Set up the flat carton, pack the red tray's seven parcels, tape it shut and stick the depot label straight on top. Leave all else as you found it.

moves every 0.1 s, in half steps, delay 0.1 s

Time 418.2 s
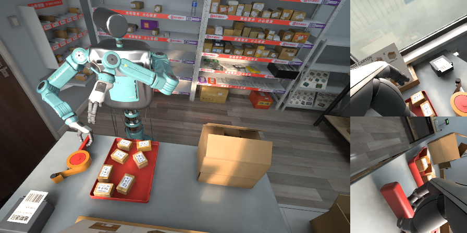C541 R381693403496591458599500490017t516532624i521563625m504564625e308649474 L423615384474597496499503600096t515509624i521399626m504397625e497603432

hold
R498458492
R499416483
R500396478
R499396480
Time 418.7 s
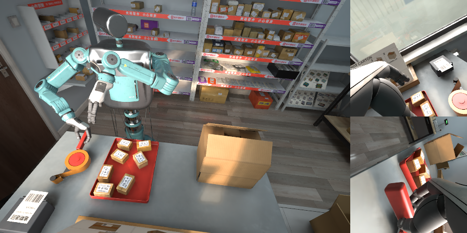C541 R381679401495591458599501490017t514532624i521563625m504566626e308645469 L423615384474597496499503600096t515509624i521399626m504397625e497603432

R497396479
R498398477
R498400474
R499404473501500498500
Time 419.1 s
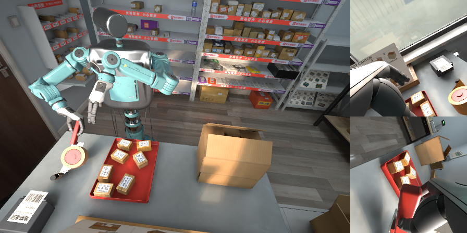C541 R380660396495591458599501490017t514532624i521563625m504566626e309639463 L423615384474597496499503600096t515509624i521399626m504397625e497603432

R497420472508500498500
R497438472516500498500
R498454474524500497500
R500458478527500496500
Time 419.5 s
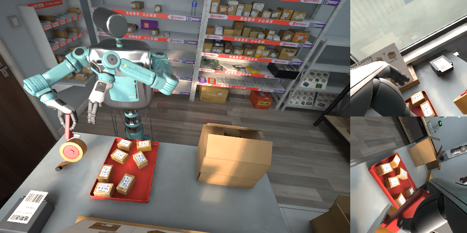C541 R380644390497595469600500490017t516532624i521563625m504566626e315630451 L423615384474597496499503600096t515509624i521399626m504397625e497603432

R500446486521500497500
R499430490513500499500
R499414494506502499500
R500402500
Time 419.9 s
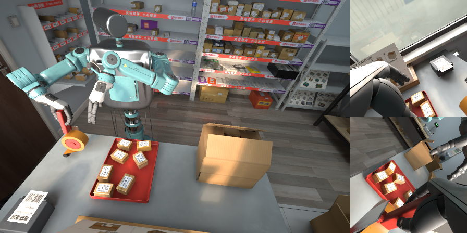C541 R379633388498598480600500490017t516532624i521563625m504565626e320624445 L423615384474597496499503600096t515509624i521399626m504397625e497603432

R500396500500500500500
R500402500
R502438501
hold
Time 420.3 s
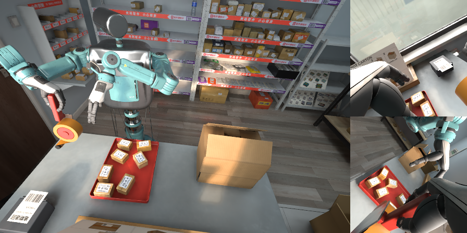C541 R379612388498598481600500490017t516532624i521563625m504565626e324612440 L423615384474597496499503600096t515509624i521399626m504397625e497603432

hold
hold
R499496502
R501490503 L502492501
